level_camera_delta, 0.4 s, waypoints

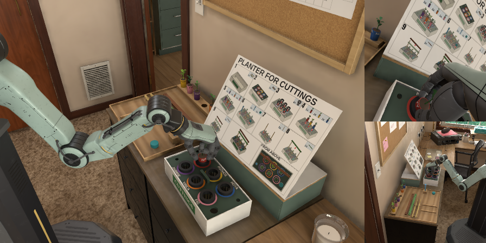R 52 740 790, 6 100 -1, 98 -6 21, 23, tips 20 34 148, 31 76 150, 8 77 150, -14 52 67. Base. Camera 1604, -1 60 80, 100 2 0

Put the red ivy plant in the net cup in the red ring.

R500500500500500500504t500498500i500502500m500502500r500500500 B500500500
